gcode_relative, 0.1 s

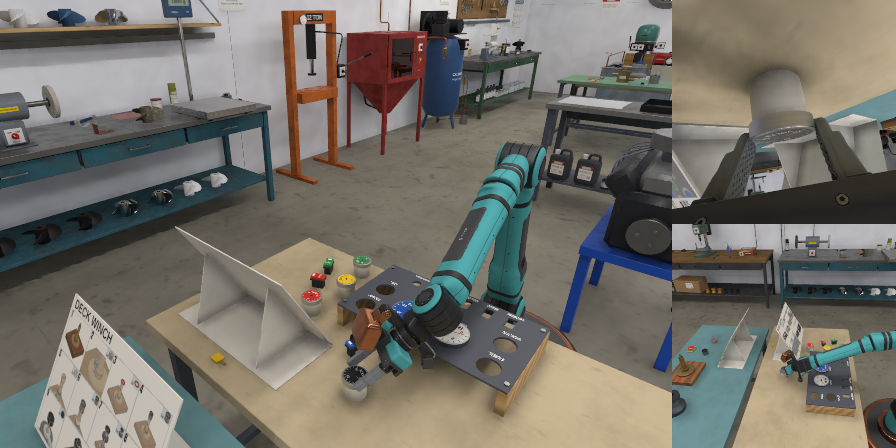R 841 -41 900, 60 -48 -64, 62 78 0, 58. Base. Camera 1383 393 1603, -67 -60 -44, -66 75 -1

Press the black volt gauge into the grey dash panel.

G91 G1 X0.5 Y0.1 Z2.4 A0.0 B0.0 C0.0 S48.3
